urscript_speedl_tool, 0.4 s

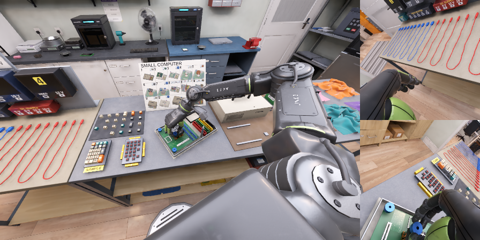R -25 491 355, 0 100 0, -91 0 -41, 13, tips 15 31 124, 24 60 125, 6 58 125, -11 43 56, -22 42 51. L -567 355 -11, 0 100 0, 89 -1 -46, 96, tips 15 12 123, 21 -106 124, 4 -106 125, -13 -107 122, -28 -104 102. Base. Head -28 48. Camera 574, 0 74 67, 100 0 0

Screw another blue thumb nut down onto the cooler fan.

speedl(in_tool([0.003, 0.003, 0.003, 0.00, 0.01, -0.87]), a=5) # right
rq_move(203) # right
set_thumb([-0.003, -0.044, 0.011]) # right
set_index([0.004, 0.028, 0.006]) # right
set_middle([0.000, 0.026, 0.006]) # right
set_ring([0.000, 0.000, 0.000]) # right
set_little([0.000, 0.000, 0.000]) # right
speedl(in_tool([0.001, 0.000, 0.000, 0.00, 0.00, 0.00]), a=5) # left
rq_move(0) # left
set_thumb([0.000, 0.000, 0.000]) # left
set_index([0.000, 0.000, 0.000]) # left
set_middle([0.000, 0.000, 0.000]) # left
set_ring([0.000, 0.000, 0.000]) # left
set_little([0.000, 0.000, 0.000]) # left
set_base([0.000, 0.000, 0.000])
set_head([0.00, 0.00])
